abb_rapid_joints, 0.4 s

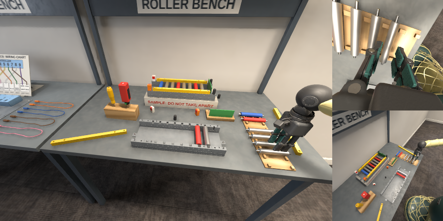R joints 118 68 67 119 101 88 -49, 618 -352 77, -1 0 -100, -99 -13 1, 32. Torso joints 529. Base. Camera 134 21 542, 77 20 -61, 25 -97 0
MoveAbsJ [117.7,67.9,67.2,119.2,100.6,88.0,-48.7], vmax, fine, tool0;
g_MoveTo 32.4;
Set_torso [529.5];
Set_base [0.0,0.0,0.0];

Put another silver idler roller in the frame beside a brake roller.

MoveAbsJ [114.5,68.5,67.0,119.4,98.2,86.3,-49.0], vmax, fine, tool0;
g_MoveTo 32.9;
Set_torso [531.1];
Set_base [0.1,0.0,0.0];
